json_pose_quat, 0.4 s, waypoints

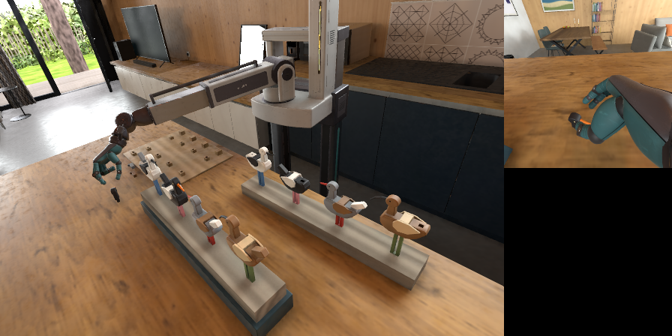R 850 -197 1007, 28 58 -77, 90 -44 0, 37, tips 15 21 122, 24 73 123, 6 73 123, -8 31 78, -18 32 70. Base. Camera 1095 802 1541, -59 -59 -54, -65 75 -11
{"arm": {"position": [0.850, -0.197, 1.007], "rotation": [0.182, -0.796, -0.499, -0.290], "gripper": 0.037, "thumb": [0.015, 0.021, 0.122], "index": [0.024, 0.073, 0.123], "middle": [0.006, 0.073, 0.123], "ring": [-0.008, 0.031, 0.078], "little": [-0.018, 0.032, 0.070]}, "base": [0.000, 0.000, 0.000]}

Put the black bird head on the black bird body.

{"arm": {"position": [0.862, -0.174, 0.975], "gripper": 0.031, "thumb": [0.015, 0.024, 0.122], "index": [0.024, 0.071, 0.123], "middle": [0.007, 0.071, 0.122], "ring": [-0.009, 0.031, 0.077], "little": [-0.017, 0.032, 0.071]}}
